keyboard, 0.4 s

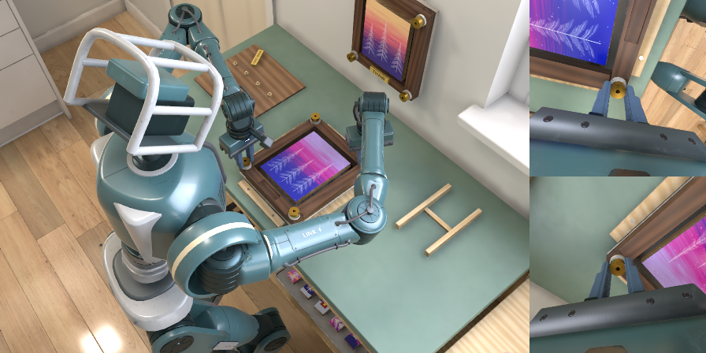R 183 1199 915, 0 100 1, -99 0 -14, 23. L -138 1198 929, -1 100 0, -78 -1 -63, 23. Base. Camera 1261, -6 81 59, 100 7 0

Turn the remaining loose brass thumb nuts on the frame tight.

R> q25 z15 L> w1 q25 z15
